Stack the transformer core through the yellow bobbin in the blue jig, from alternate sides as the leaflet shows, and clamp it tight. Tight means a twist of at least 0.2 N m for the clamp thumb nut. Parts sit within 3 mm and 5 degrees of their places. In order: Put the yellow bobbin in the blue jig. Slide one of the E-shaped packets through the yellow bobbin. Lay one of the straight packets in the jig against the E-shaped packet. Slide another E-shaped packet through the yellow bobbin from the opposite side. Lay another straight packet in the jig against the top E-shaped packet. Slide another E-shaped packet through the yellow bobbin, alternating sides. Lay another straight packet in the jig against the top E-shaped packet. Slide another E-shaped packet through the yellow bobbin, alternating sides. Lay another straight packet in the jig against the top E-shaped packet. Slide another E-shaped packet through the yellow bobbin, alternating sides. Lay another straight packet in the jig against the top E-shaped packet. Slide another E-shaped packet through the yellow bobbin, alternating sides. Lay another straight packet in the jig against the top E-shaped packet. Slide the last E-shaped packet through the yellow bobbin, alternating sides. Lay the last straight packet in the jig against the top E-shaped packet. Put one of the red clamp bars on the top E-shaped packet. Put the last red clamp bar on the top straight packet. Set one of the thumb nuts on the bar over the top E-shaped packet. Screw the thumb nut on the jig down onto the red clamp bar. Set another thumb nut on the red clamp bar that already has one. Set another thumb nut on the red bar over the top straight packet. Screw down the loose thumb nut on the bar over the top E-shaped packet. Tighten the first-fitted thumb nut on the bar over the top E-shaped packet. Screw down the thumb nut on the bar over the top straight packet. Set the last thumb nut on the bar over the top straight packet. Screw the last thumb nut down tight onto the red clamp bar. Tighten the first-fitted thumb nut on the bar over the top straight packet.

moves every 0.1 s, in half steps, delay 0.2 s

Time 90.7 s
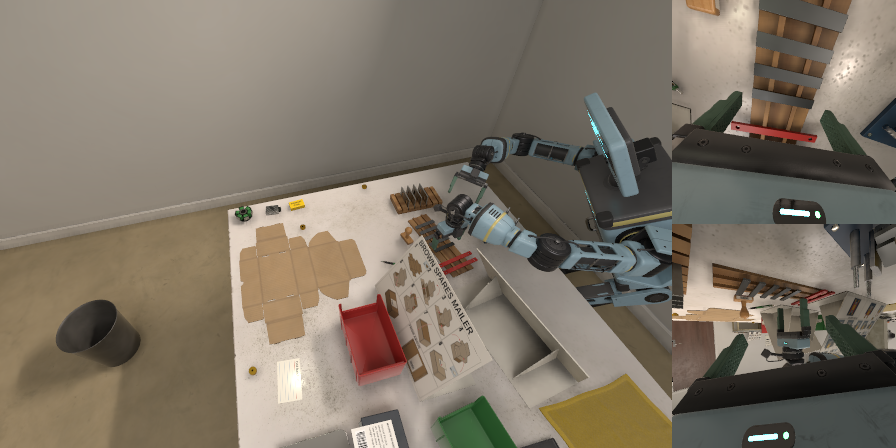C549 R628746498449547428585515449110e719736576 L607765451500600500592500539110e665714400

R444526569475550513500
R451526553484544507500e507550486
R451526547488542503500e500578464
R449526547488540501500e495590444
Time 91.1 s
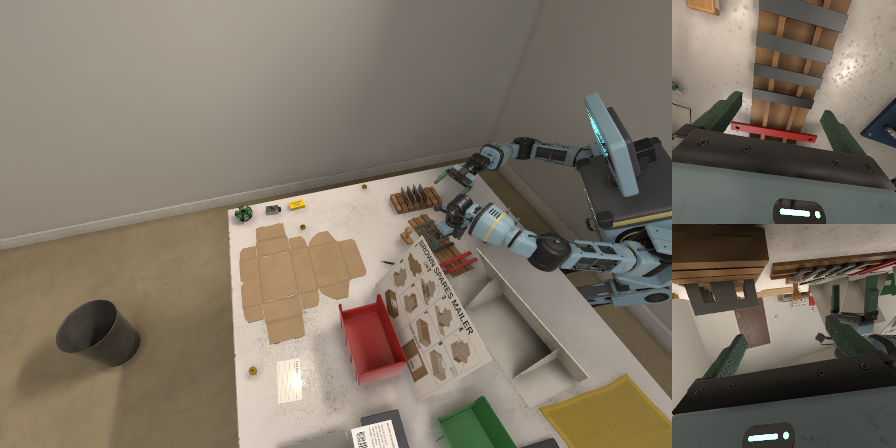C549 R616752515419524446557509418110e728746581 L607765451500600500592500539110e665714400

R448528545488540499500e488580431
R454530536490536497500e483558437
R471520518496522498500e486530459
R486508507498510498500e491512477
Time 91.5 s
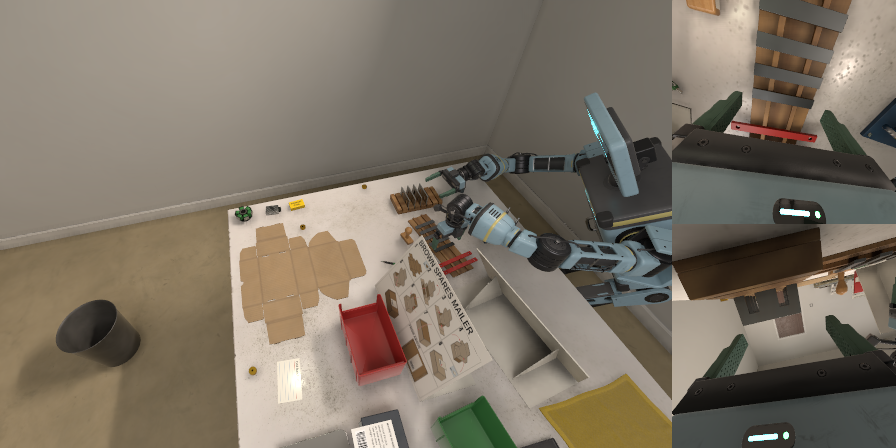C549 R605757525407520470531501405110e727762570 L607765451500600500592500539110e665714400

R494502502e495506490
hold
hold
hold
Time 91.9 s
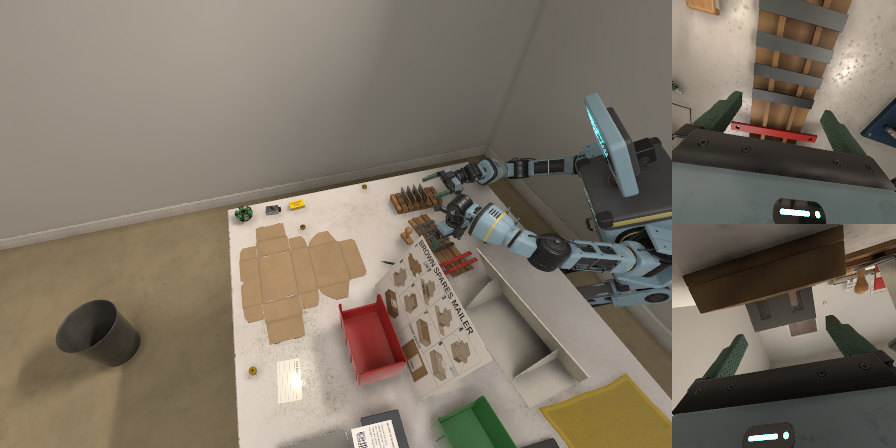C549 R602759527405521476524500403110e725766565 L607765451500600500592500539110e665714400

hold
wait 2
L500506500
L500512500
L500520500
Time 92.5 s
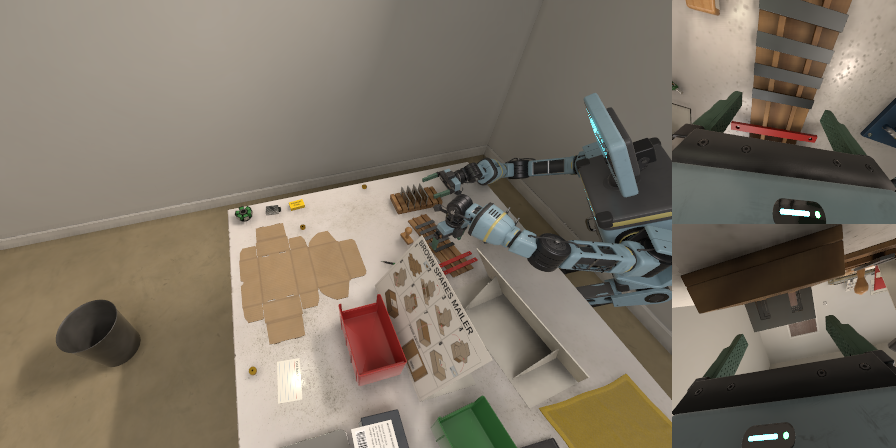C549 R602759527405521476524500403110e725766565 L607765451500600500592500539110e665714400

L500524500500498500494
L498524500
L498520500
L500514500
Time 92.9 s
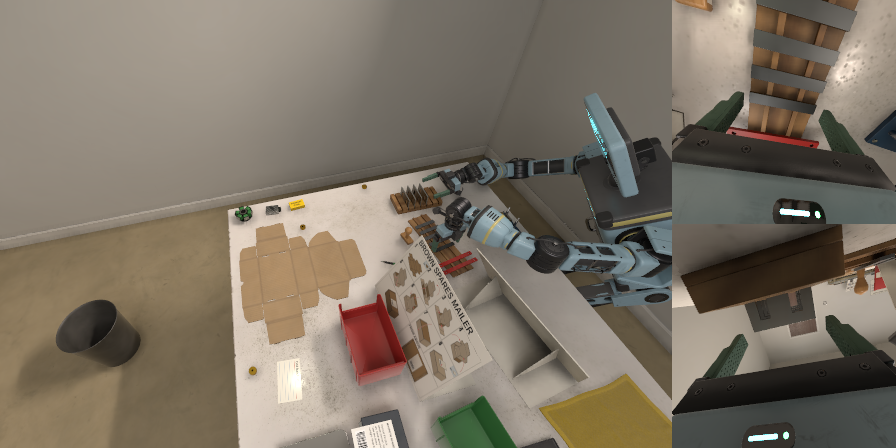C549 R602759527405521476524500403110e725767565 L607770451500600500592500539104e664716400

L500508500500500500478
hold
hold
hold
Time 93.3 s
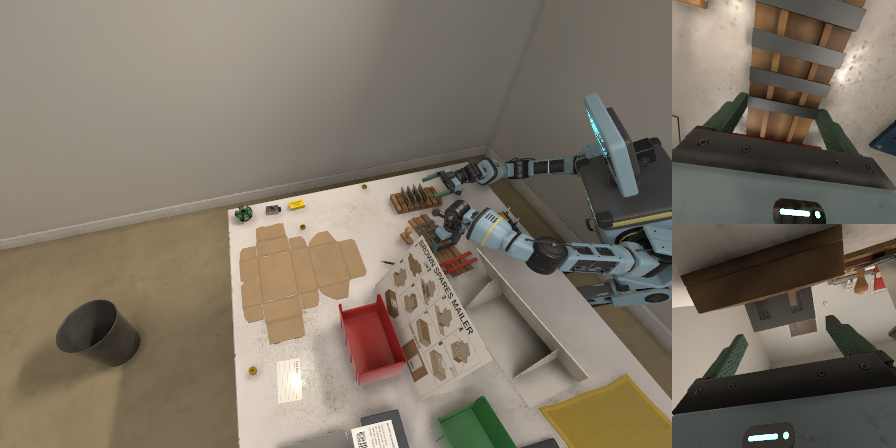C549 R602759527405521476524500403110e725766565 L607772451500600500592500540095e664718400

hold
L500498500
L502490500
L502476502
L506462504
L519450515500502500500
L535442526498504498500
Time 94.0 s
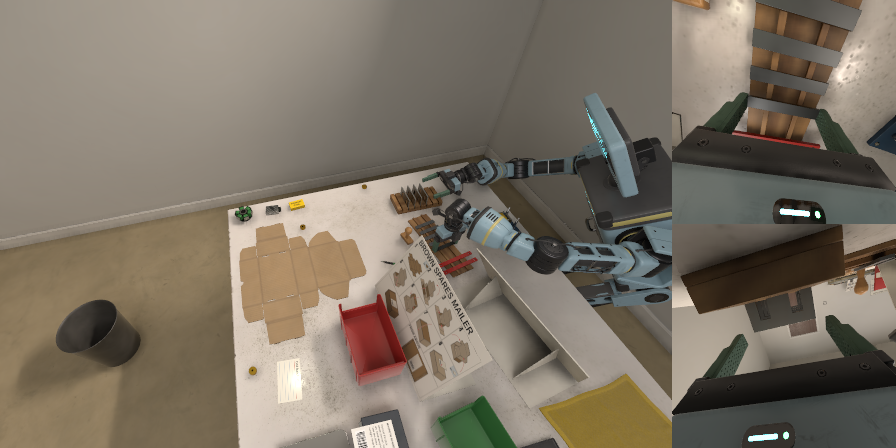C549 R602759527405521476524500403110e725767565 L607770451500600500592500540095e664717400

L558444541498506498500
L577448552500506498500e504466496
L589452557500506498500e504464502
L593458559500508498500e506472508
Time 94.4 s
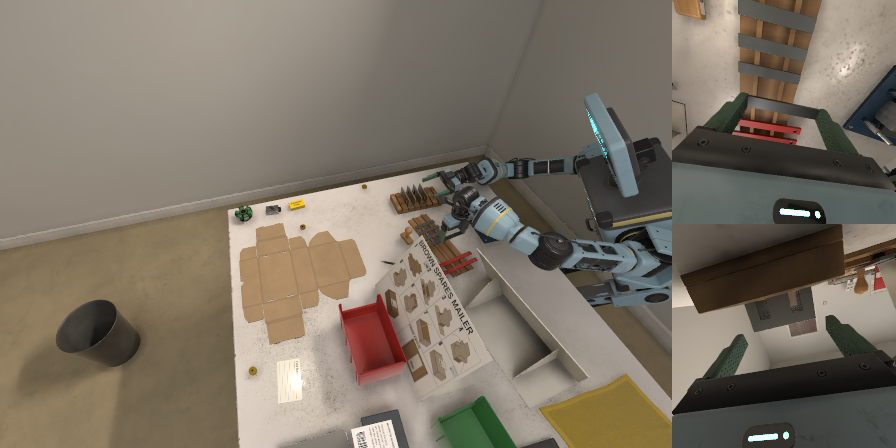C549 R602759527405521476524500403110e725766565 L615758457501600499593500537095e665711400

L597464561500508498500e505476516
L601470561500508500500e505480520
L603480560500508502500e505484524
L601494555500508502500e507484524
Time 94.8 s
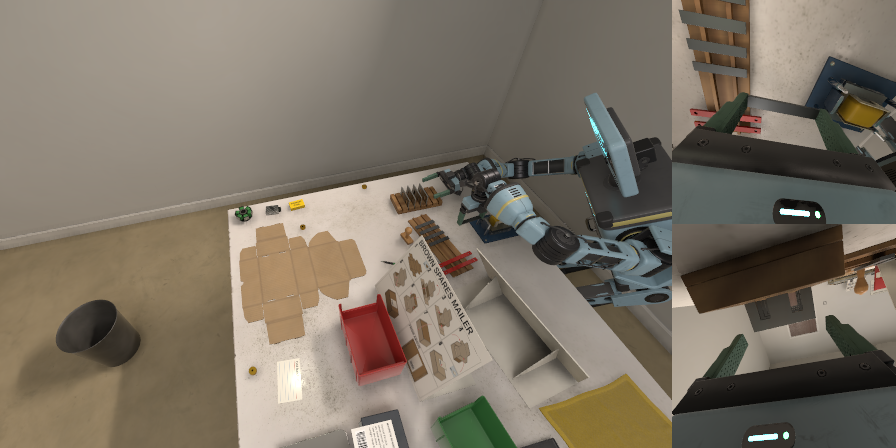C549 R602759527405521476524500403110e725766565 L632750468501600499595500532095e666705401

L596510549502508500500
L586522543502506498500
L562528531500504498500
L541528520500502498500
